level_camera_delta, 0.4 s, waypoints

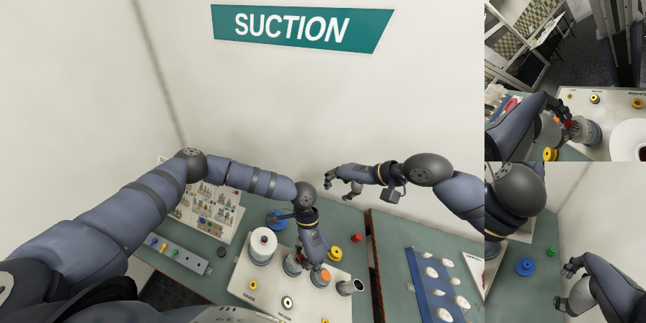R 316 460 297, 0 100 0, -63 -1 77, 42, tips 15 18 124, 24 75 126, 6 75 125, -10 40 66, -21 39 60. L 188 573 130, 0 100 0, -37 0 93, 14, tips 16 -32 124, 24 -61 125, 6 -60 125, -10 -43 56, -22 -42 51. Base. Camera 1542, 0 73 68, 100 0 0

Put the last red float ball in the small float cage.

R500500500t500500500i501500500m500500500r500500500l500500500 L500510502500500500486t500492498i499504499m500505498r500500500l500500500 B500500500
